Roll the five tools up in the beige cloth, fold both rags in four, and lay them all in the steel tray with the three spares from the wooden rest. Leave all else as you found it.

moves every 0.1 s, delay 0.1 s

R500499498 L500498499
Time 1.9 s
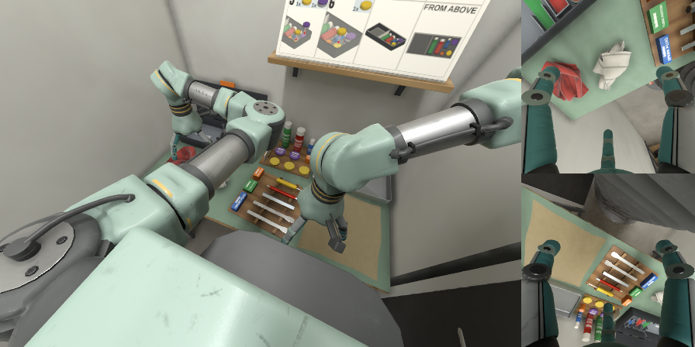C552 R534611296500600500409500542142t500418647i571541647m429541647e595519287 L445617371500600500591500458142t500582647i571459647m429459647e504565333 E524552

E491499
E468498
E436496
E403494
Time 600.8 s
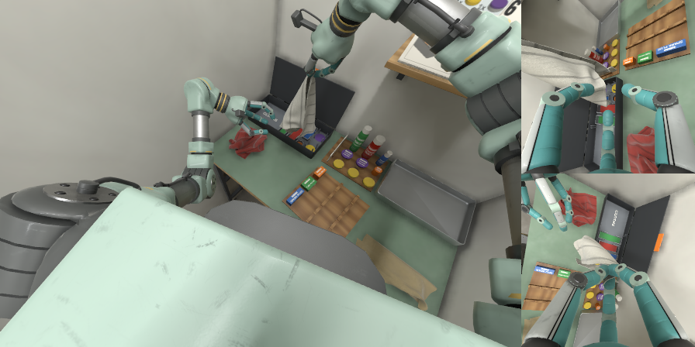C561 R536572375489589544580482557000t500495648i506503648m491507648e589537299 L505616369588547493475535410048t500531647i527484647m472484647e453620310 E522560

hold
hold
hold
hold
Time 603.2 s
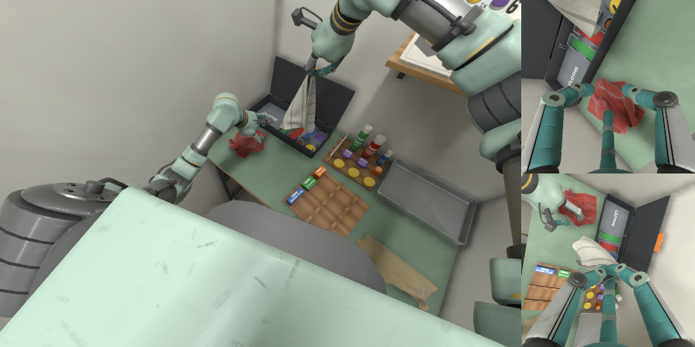C561 R536571375489589544580482557000t500495648i506503648m491507648e589537299 L498640382537582544541528413048t500532647i527484647m472484647e434620307 E522560

L503503498521487499500e476497494
L507500492521491496500e476497494
L511498486520495494500e477496494
L514498481518499492500e478496494
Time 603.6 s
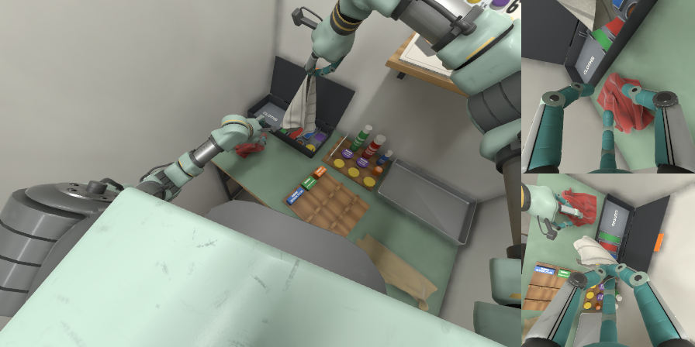C561 R537571375489589544580482557000t500495648i506503648m491507648e589537299 L499641381530567568555547431048t500532647i527484647m472484647e424619304 E522560

L517497476516503491500e480495494
L518497472514505490500e481495494
L518497470511507490500e483495495
L517498469509508491500e485495496
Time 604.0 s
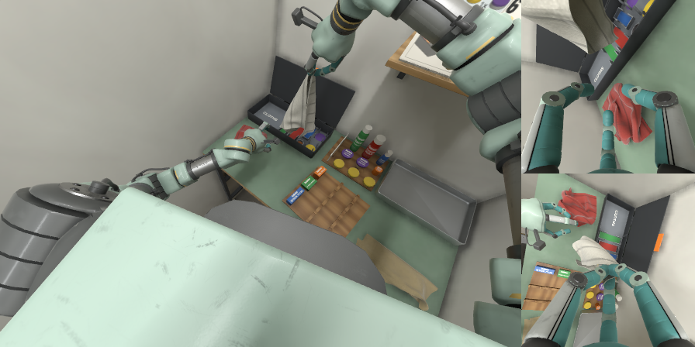C561 R537571376489589544580482557000t500495648i506503648m491507648e589537299 L504640375537552577558551437048t500532647i527484647m472484647e418617302 E522560

L515499470507508492500e486495497
L513499472505508493500e489496497
L510499477503507494500e491496498
L508499482502505496500e494497499
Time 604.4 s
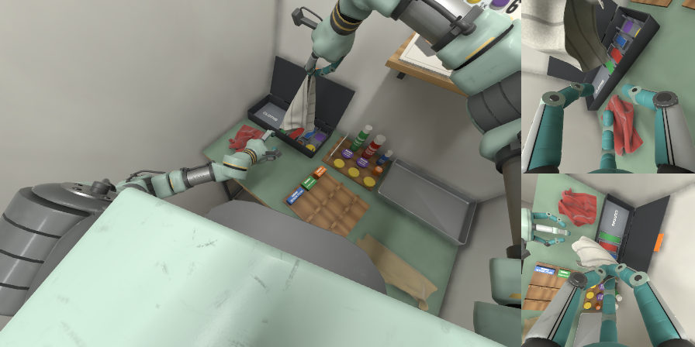C561 R537571376489589544580482557000t500495648i506503648m491507648e589537299 L509640365549542576557551435048t500532647i527484647m472484647e413616300 E522560

L505499488501503497500
L503499493501502499500
hold
hold
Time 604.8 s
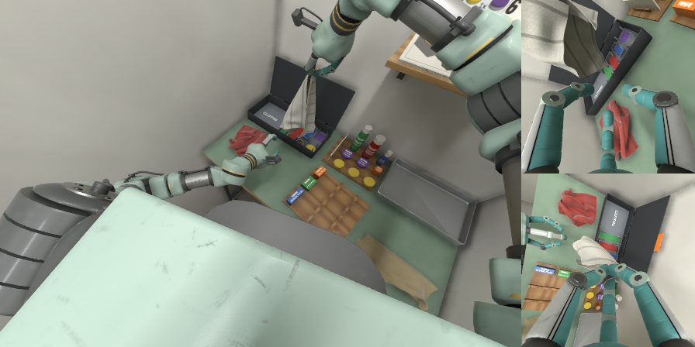C561 R537572376489589544580482557000t500495648i506503648m491507648e589537299 L511640362553540575556550434048t500532647i527484647m472484647e412616300 E522560

hold
hold
L502498498505500505500
L503499498510500510500
L505499497514501514500
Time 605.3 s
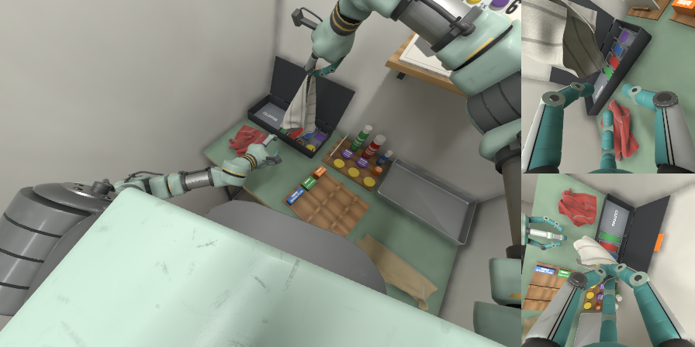C561 R537572376489589544580482557000t500495648i506503648m491507648e589537299 L511640362552539576554553435048t500532647i527484647m472484647e412616300 E522560

L505499497516501516500
L505499497517501516500e512506502
L505499497517501516500
L504499497516501516500
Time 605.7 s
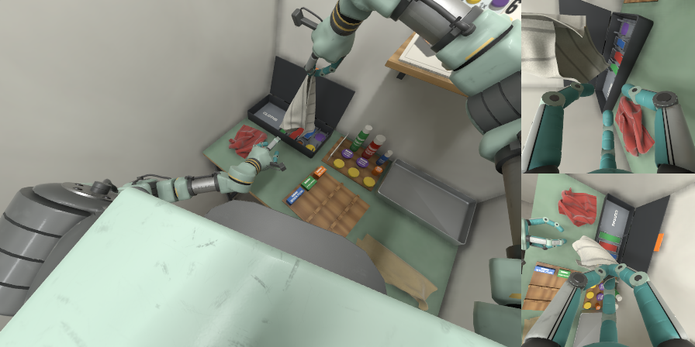C561 R537572376489589544580482557000t500495648i506503648m491507648e589537299 L512640362546533583541575447048t500532647i527484647m472484647e416619299 E522560

L505499497516501516500
L505499497516501516500
L505499497516501516500
L505500497516501516500e511502503
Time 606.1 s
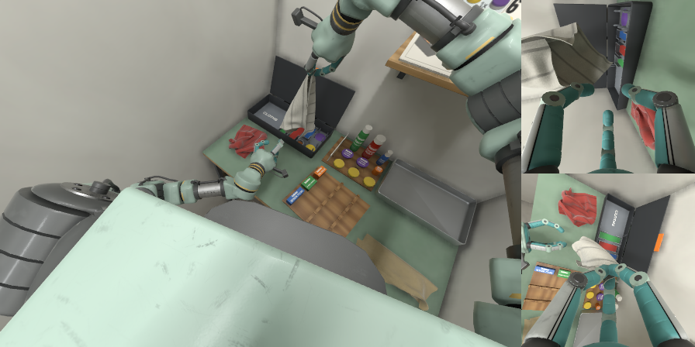C561 R537571376489589544580482557000t500495648i506503648m491507648e589537299 L513640361541526587525589462048t500532647i527484647m472484647e420620299 E522560

L505500497516501516500e510501504
L504500497517501516500e510501505
L505500497517501516500
L504499498517501516500
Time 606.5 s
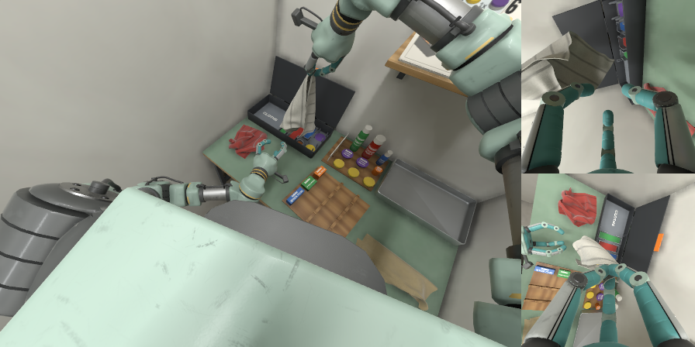C561 R537572376489589544580482557000t500495648i506503648m491507648e589537299 L514640361539518591510597477048t500532647i527484647m472484647e422621299 E522560

L505499498516501516500
L504500497516501516500
L504500497516501516500
L505500497516501516500
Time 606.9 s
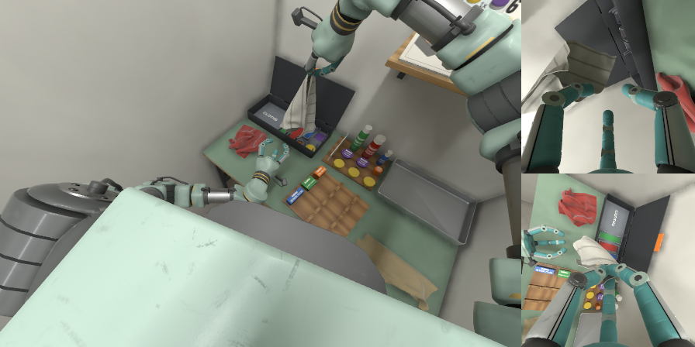C561 R537571376489589544580482557000t500495648i506503648m491507648e589537299 L516640361537508592491600495048t500532647i527484647m472484647e425622300 E522560

L505499497516501516500
L505499497516501516500e509498508
L505498497516501516500
L506497497516501516500
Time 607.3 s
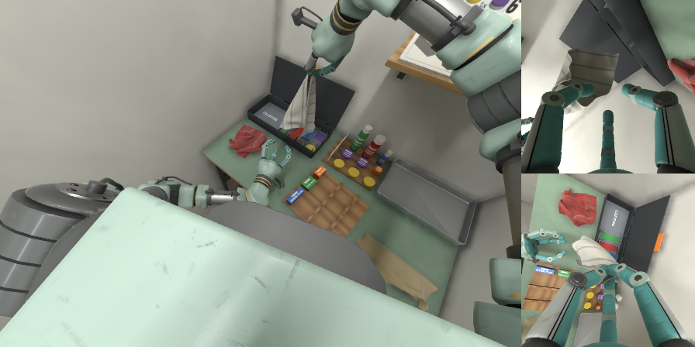C561 R537571376489589544580482557000t500495648i506503648m491507648e589537299 L517640360538498592473595513048t500532647i527484647m472484647e427622301 E522560

L506498495516501516500
L507497495516501516500
L507496494516501516500
L508496494516502516500
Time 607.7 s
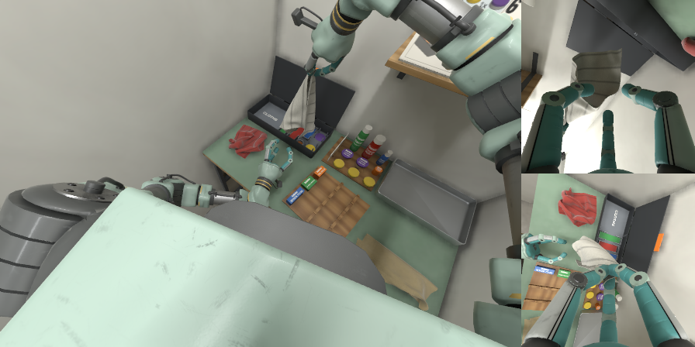C561 R536571376489589544580482557000t500495648i506503648m491507648e589537299 L519639359540488591457585530048t500532647i527484647m472484647e429622302 E522560

L508495494517502516500
L508495494517501516500e508495510
L508495494516501516500
L508496494516501516500
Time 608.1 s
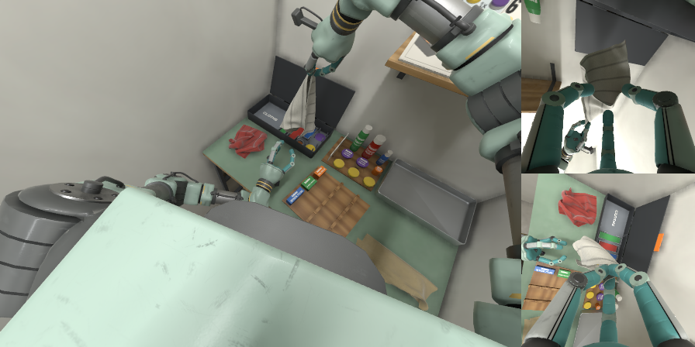C561 R536571376489589544580482557000t500495648i506503648m491507648e589537299 L522638358545479587443569546048t500532647i527484647m472484647e431621304 E522560

L508495495516501517500
L507495494516501517500
L507495494516501516500
L507495494516501516500
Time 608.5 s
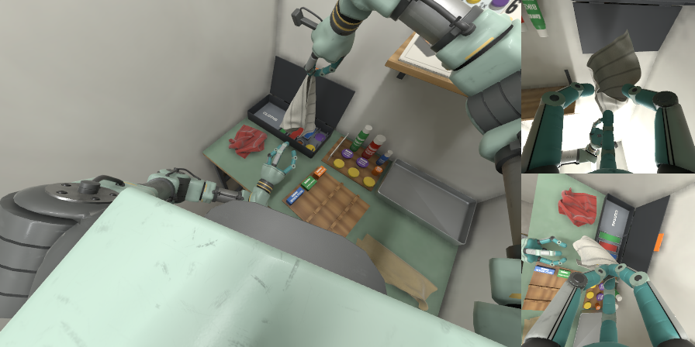C561 R536572376489589544580482557000t500495648i506503648m491507648e589537299 L525637356551472581432545558048t500532647i527484647m472484647e433619308 E522560

L508495495517501516500
L508495494517501516500
L508495495517501516500e505491514
L508496494516501516500
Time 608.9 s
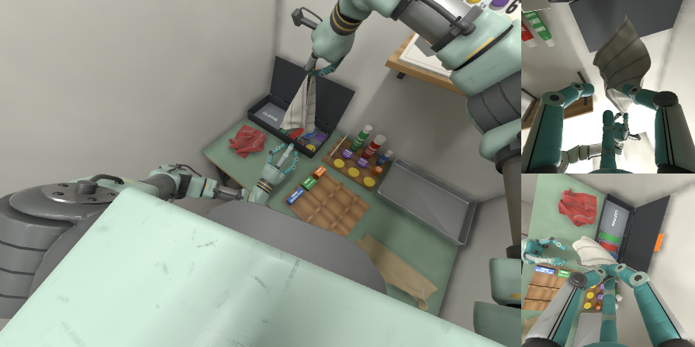C561 R537572376489589544580482557000t500495648i506503648m491507648e589537299 L527635354557468576427523564048t500532647i527484647m472484647e434618310 E522560

L507495495515501515500
L505496495511501511500
hold
hold
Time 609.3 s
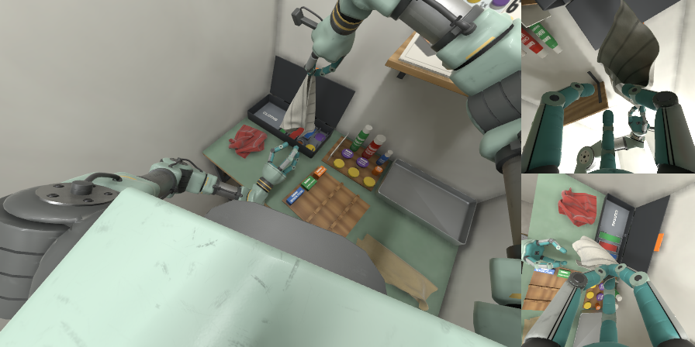C561 R536571376489589544580482557000t500495648i506503648m491507648e589537299 L529634353563466570426501567048t500532647i527484647m472484647e434615314 E522560

hold
hold
L506495509
L512493518
L516490521
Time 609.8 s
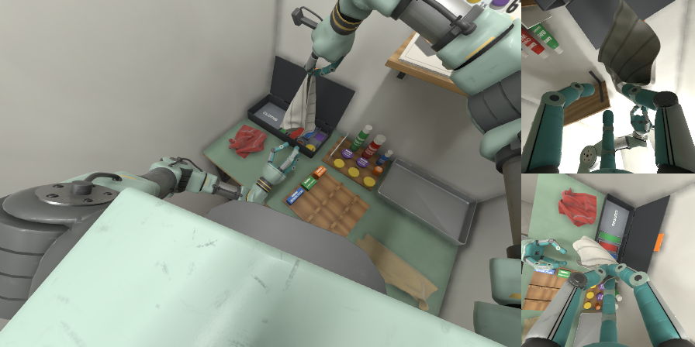C561 R536571376489589544580482557000t500495648i506503648m491507648e589537299 L530634353563466570426500567048t500532647i527484647m472484647e435614314 E522560

L516490519
L516489516
L515489514
L513490511
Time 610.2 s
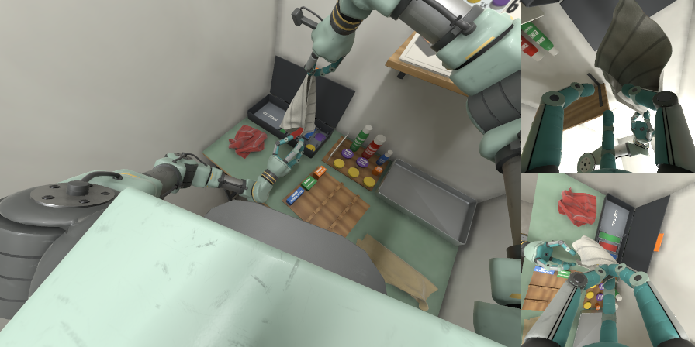C561 R536571376489589544580482557000t500495648i506503648m491507648e588537299 L535631360563465570426500567048t500532647i527484647m472484647e439613317 E522560

L510492509
L508493508
L507494506
L506496504
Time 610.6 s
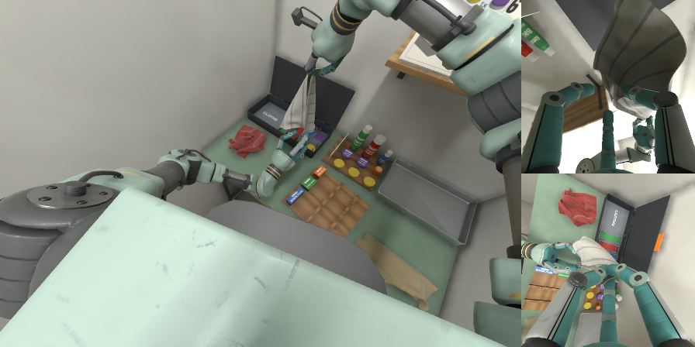C561 R536571375489589544580482557000t500495648i506503648m491507648e589537299 L539629364563466570426500567048t500532647i527484647m472484647e442611319 E522560

hold
L501498500
Lt500495500i496502500m504502500
Lt500494500i495503500m505503500
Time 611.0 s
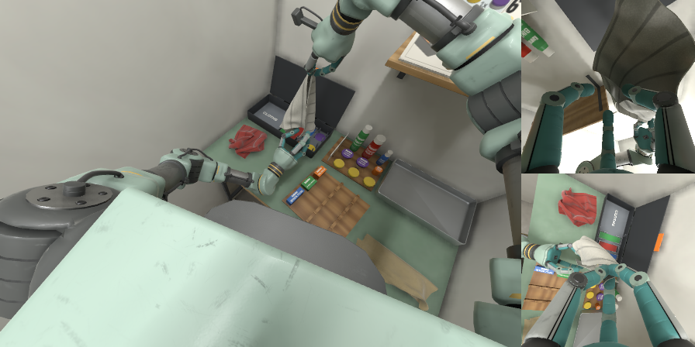C561 R536571375489589544580482557000t500495648i506503648m491507648e588537299 L540628365563466570426500567048t500531647i527484647m472484647e443611320 E522560

hold
Lt500494500i495503500m505503500
Lt500494500i495503500m505503500
Lt500494500i495503500m505503500
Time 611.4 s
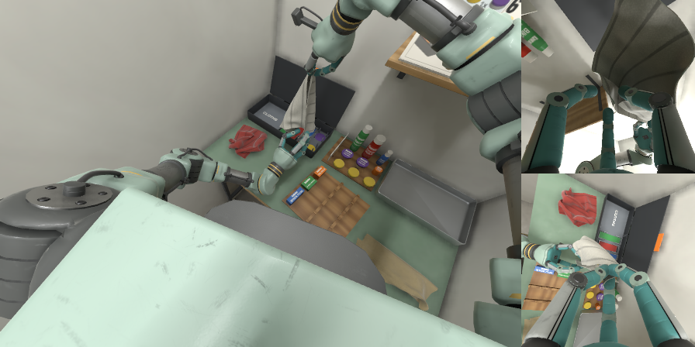C561 R536571375489589544580482557000t500495648i506503648m491507648e589537299 L540628365563466570426500567036t500525647i523487647m477487647e443611320 E522560

Lt500494500i495503500m505503500
Lt500494500i495503500m505503500
Lt500494500i495503500m505503500
Lt500494500i495503500m505503500
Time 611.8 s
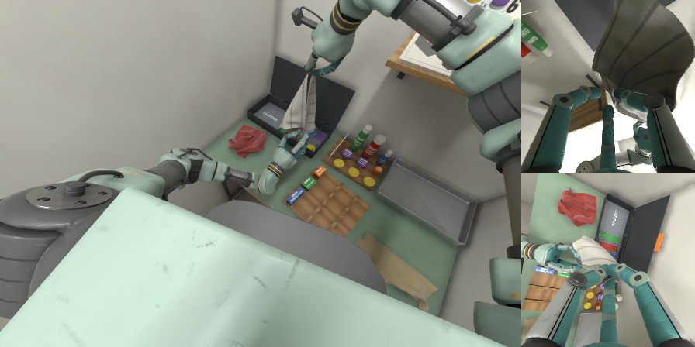C561 R536571375489589544580482557000t500495648i506503648m491507648e588537299 L540628365563466570426500567022t500517647i517490647m483490647e443611320 E522560

Lt500494500i495503500m505503500
Lt500494500i495503500m505503500
Lt500494500i495503500m505503500
Lt500494500i495503500m506503500
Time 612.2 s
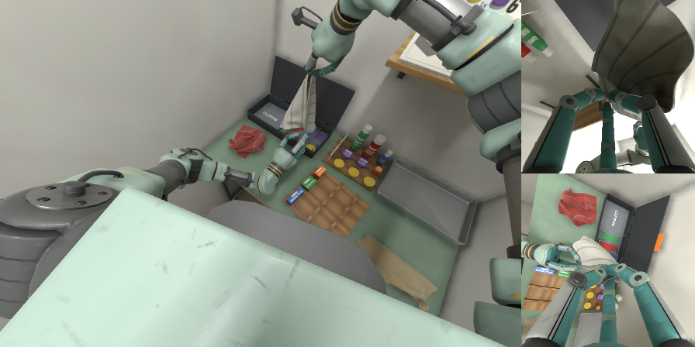C561 R536571375489589544580482557000t500495648i506503648m491507648e589537299 L540628365563466570426500567009t500510647i511493647m488493647e443611320 E522560

Lt500494499i495503499m506503499
Lt500493499i494504499m507504499
Lt500497498i493504498m507505498
Lt500496498i496503498m505503498
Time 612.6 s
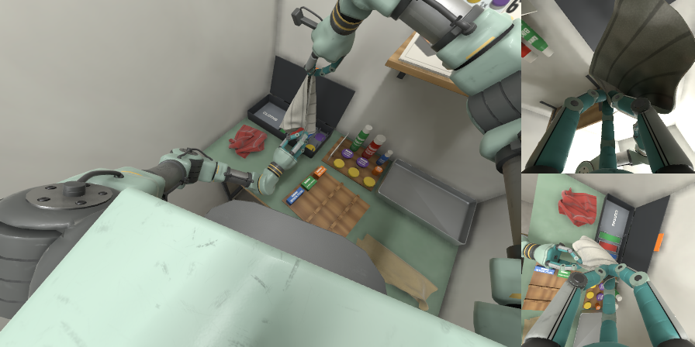C561 R536571375489589544580482557000t500495648i506503648m491507648e589537299 L540628365563466570426500567003t500507649i509494649m491494649e443611320 E522560

Lt500484492i483511489m518511488
Lt500474484i472517477m529517476
Lt500468478i465521467m536521466
hold
Lt500469478
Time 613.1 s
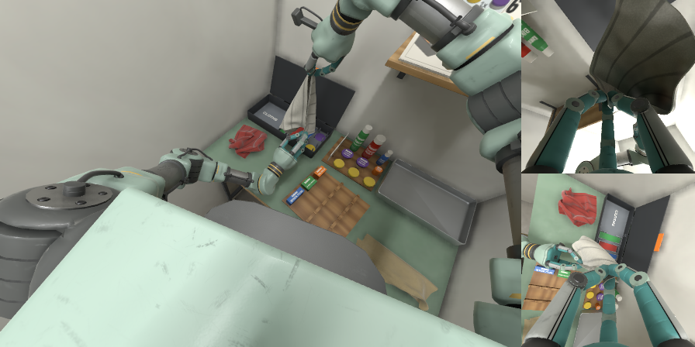C561 R536571375489589544580482557000t500495648i506503648m491507648e589537299 L540628365563466570426500567001t500507648i508494648m492495649e443611320 E522560

hold
hold
hold
hold
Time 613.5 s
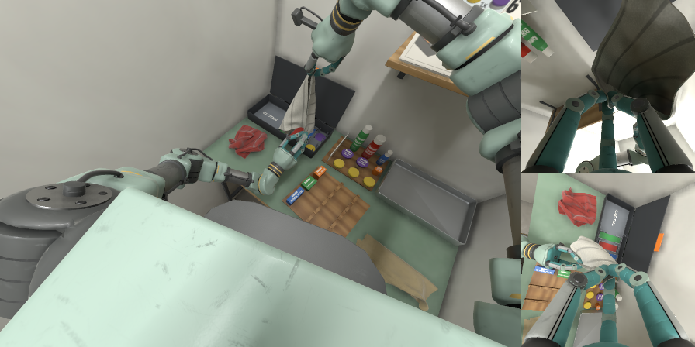C561 R536571375489589544580482557000t500495648i506503648m491507648e589537299 L540628365563466570426500567001t500506648i508494648m492495649e443611320 E522560

hold
hold
hold
hold
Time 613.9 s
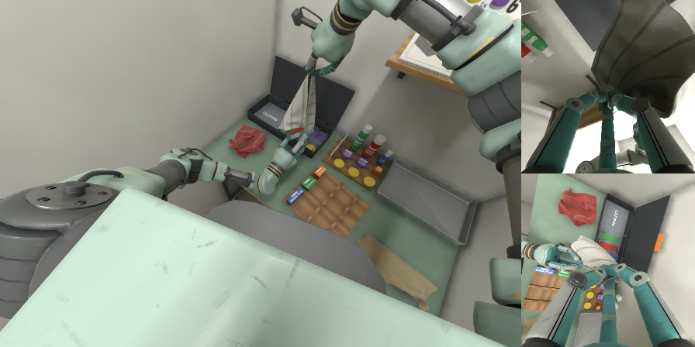C561 R536571375489589544580482557000t500495648i506503648m491507648e589537299 L540628365563466570426500567001t500506648i508494648m492495649e443611320 E522560

hold
hold
hold
hold
hold
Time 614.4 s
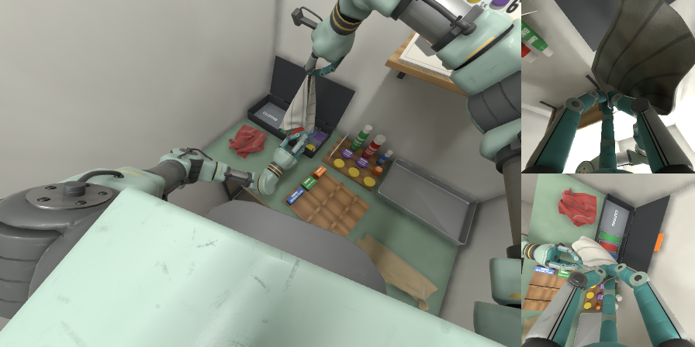C561 R536571375489589544580482557000t500495648i506503648m491507648e589537299 L540628365563466570426500567001t500506648i508494648m492495649e443611320 E522560

R500497498e497505501 L500498498e502499505
Re497507501 Le500502507
Re496508501 L500498499e497506508
Re495508501 Le495510508
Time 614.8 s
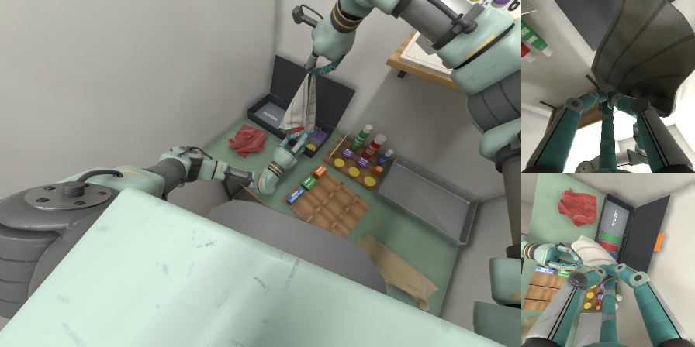C560 R535573376489589544581482556000t500495648i506503648m491507648e585539298 L538629365564466569427500568001t500506648i508494648m492495649e440612322 E522560

Re495508501 Le495512508
R500498498e495508500 Le495511507
Re496507500 L500498498e496509506
Le499506504
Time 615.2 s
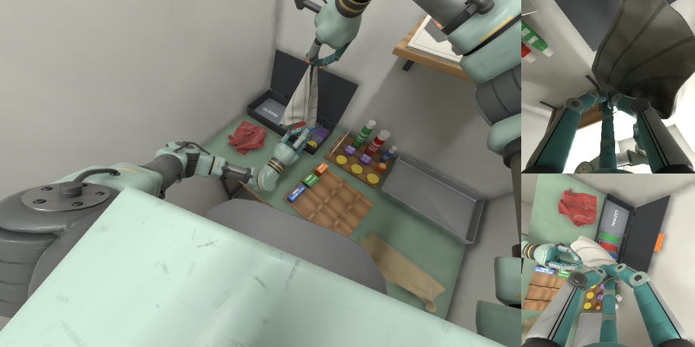C560 R534568376489589544580482557000t500495648i506503648m491507648e584537299 L537625366563466569426500567001t500506648i508494648m492495649e437612324 E522560

L501498498
hold
hold
hold
hold
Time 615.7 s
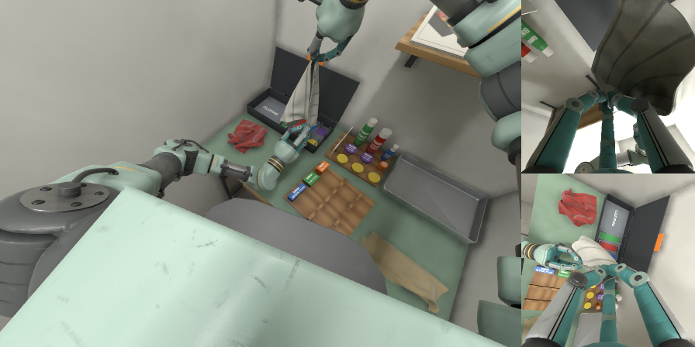C560 R537562381489589544581482556000t500495648i506503648m491507648e587531304 L540619371564466569427500568001t500506648i508494648m492495649e440606330 E522560

hold
hold
hold
hold
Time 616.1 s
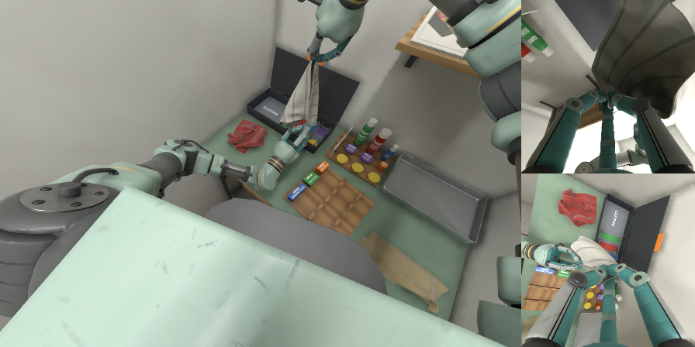C560 R537562381489589544581482556000t500495648i506503648m491507648e587531304 L540619371564466569427500568001t500506648i508494648m492495649e440607330 E522560

R502499498 L501499499 B500500501
R504498498 L503499498500501500500 B500500503
R506498498500501501500 L505499498 B499499505
R508498497500502501500 L508499498500502500500 B499499506
R510498496 L510498497 B499499508
